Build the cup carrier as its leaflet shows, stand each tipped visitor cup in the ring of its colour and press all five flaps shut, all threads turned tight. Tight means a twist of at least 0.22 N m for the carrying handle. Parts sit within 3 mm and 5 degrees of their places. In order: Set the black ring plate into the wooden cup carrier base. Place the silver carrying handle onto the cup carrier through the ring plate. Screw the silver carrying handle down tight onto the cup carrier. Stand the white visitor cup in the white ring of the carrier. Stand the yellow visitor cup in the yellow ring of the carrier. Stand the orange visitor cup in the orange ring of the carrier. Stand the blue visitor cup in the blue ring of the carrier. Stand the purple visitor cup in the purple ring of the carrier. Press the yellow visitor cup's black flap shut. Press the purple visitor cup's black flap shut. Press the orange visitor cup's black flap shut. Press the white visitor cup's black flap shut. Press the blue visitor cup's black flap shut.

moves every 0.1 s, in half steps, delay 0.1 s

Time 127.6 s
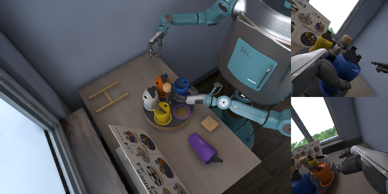C556 R501706450524545414404501473009t517549622i521599626m504547624e583697509 L530726401448519583585500553074t515496624i521407626m504408626e639711341

L501520501t502472498i500519500m500510499
Lt501490501i500506501m500503500
Lt500501500i500499500m500499500
L501502499t500501500i500499500m500499500
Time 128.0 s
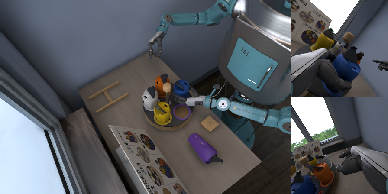C556 R501706450524545414404501473009t517549622i521599626m504547624e583697509 L530728401448519583585500553078t515498624i521405626m504406626e640712344

Lt500501500i500498500m500498500
L500502500t500502500i500498500m500498500
Lt500506500i500495500m500494500
Lt500511499i500494500m500490500
Lt500510499i500493499
Lt500505499m500496499
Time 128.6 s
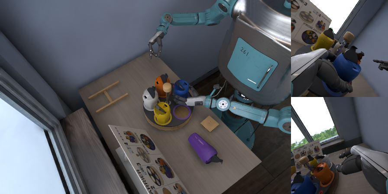C556 R501706450524545414404501473009t517549622i521599626m504547624e583697509 L530729401448519583584500553095t515508624i521398625m504398626e640712344

Lt500501500i500499500
hold
hold
hold
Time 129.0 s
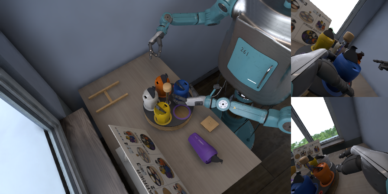C556 R501706450524545414404501473009t517549622i521599626m504547624e583697509 L530729401448519583584500553096t515510624i521396625m504396625e640712344

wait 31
L510490485
L521478465e513488445
L533468445
L539464431497500497500t500502499i500498499m500498500
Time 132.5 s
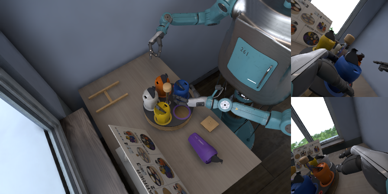C556 R501706450524545414404501473009t517549622i521599626m504547624e583697509 L533726396447519583584500554096t515510624i521396625m504396625e642710334

L536474420490500493500
L529490410480502489500
L523502404473502484500t500501500
L519508403470500481500e492412398
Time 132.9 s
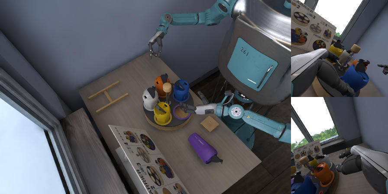C556 R501706450524545414404501473009t517549622i521599626m504547624e583697509 L540722378449531580584500554096t515512623i521394624m504394625e645698312

L518510404470500481500
L516510403470502481500
L518510404470502481500
L518510404469502480500
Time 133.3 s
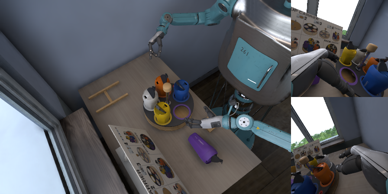C556 R501706450524545414404501473009t517549622i521599626m504547624e583697509 L544725357455554571585500553096t515512623i521394624m504394625e645680296

L519510405469502480500e496416456
L518510404470500481500e497420463
L516510408470500481500
L515510415472502483500
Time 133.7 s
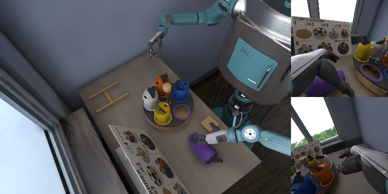C556 R501706450524545414404501473009t517549622i521599626m504547624e583697509 L549728337464574557585500553096t515512623i521394624m504394625e644663288

L512508435479502487500
L509506455485500490500
L504504476
hold
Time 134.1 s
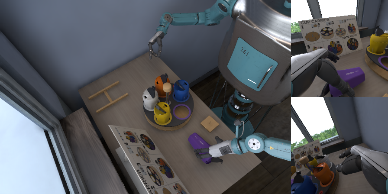C556 R501706450524545414404501473009t517549622i521599626m504547624e583697509 L551730323471584546585500553096t515512623i521394624m504394625e644657286

L500500500
hold
hold
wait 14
L500522500
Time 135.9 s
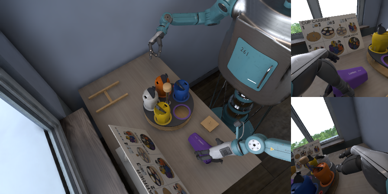C556 R501706450524545414404501473009t517549622i521599626m504547624e583697509 L551730323472584546585500553096t515512623i521394624m504394625e644657286

L501544501
L501556501
L500554500e491534511
L500546500e491528511
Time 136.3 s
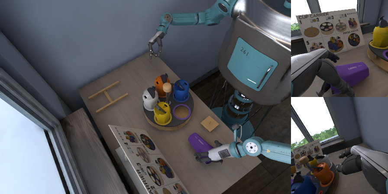C556 R501706450524545414404501473009t517549622i521599626m504547624e583697509 L551740323472584546585500552096t515512623i521394624m504394625e643664288

L500536500
L500520500
L500508500
hold
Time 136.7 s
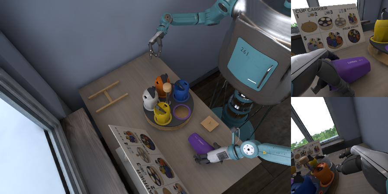C556 R501706450524545414404501473009t517549622i521599626m504547624e583697509 L551745323472584546585500553096t515512623i521394624m504394625e642667290

Lt500497501i500508502m500504501
Lt500492501i500514501m500509500
Lt500489501i500516501m500512500
Lt500489500i500512500m500512500
Lt500488500i500500501m500511500
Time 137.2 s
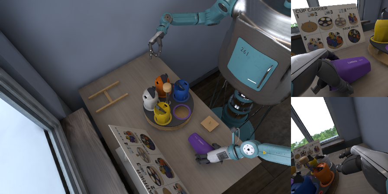C556 R501706450524545414404501473009t517549622i521599626m504547624e583697509 L551745323472584546585500553081t515503624i521409625m504404625e642667290

Lt500494501i500504500m500501500
Lt500481502i500515500m500502500
Lt501468499i499525498m500507499
L500498500t501464498i499525498m500509499
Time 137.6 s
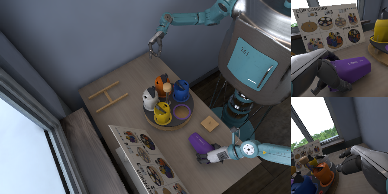C556 R501706450524545414404501473009t517549622i521599626m504547624e583697509 L551745323472584546585500553075t515499625i521411625m504409625e642667290

L500484500t502463496i499527497m500510499
L500468500
L500456500
L500452500
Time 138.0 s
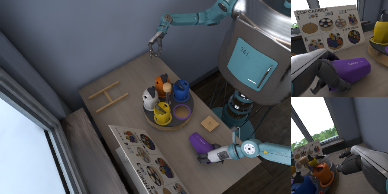C556 R501706450524545414404501473009t517549622i521599626m504547624e583697509 L551741323472584546585500553073t514498625i521411625m504410625e643664288

L499458499
L499466501500500500500
L500480500
hold
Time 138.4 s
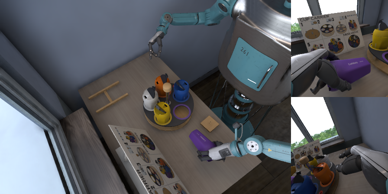C556 R501706450524545414404501473009t517549622i521599626m504547624e583697509 L551733323472584545585500553073t514498625i521411625m504410625e644659287

L500498500
Lt504464496
hold
hold
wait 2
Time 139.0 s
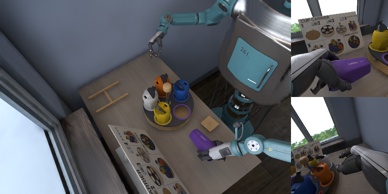C556 R501706450524545414404501473009t517549622i521599626m504547624e583697509 L551733323472584545585500553073t514498625i521411625m504410625e644659287

hold
hold
hold
hold
Lt505464496
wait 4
